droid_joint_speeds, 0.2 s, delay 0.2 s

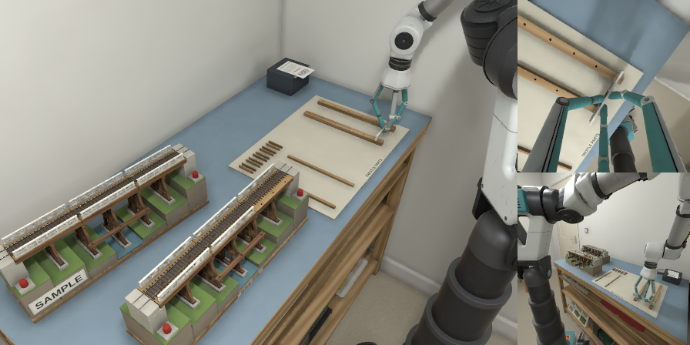R joints 60 132 -117 111 -85 36 13, 9 -588 45, 0 0 -100, -74 67 0, 11, tips 0 -4 199, 13 7 200, -14 8 200. Torso joints 486. Base. Camera 500 480 817, -7 -75 -66, -100 9 0

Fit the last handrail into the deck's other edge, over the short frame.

[-0.21, -0.13, 0.49, 0.36, -0.17, 0.22, 0.66, 1.00, 0.000, 0.000, 0.000, 0.000, 0.000, 0.000, 0.000, 0.000, 0.000, -0.001, 0.000, 0.000, 0.00]
